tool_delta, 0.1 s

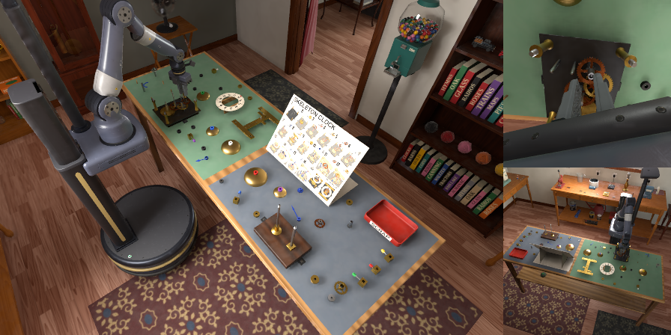R -367 981 1345, 0 100 0, 87 0 -50, 21. Base. Camera 1099, 0 77 64, 100 1 0

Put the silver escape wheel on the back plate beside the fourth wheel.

R515468475500500500500 B500500500
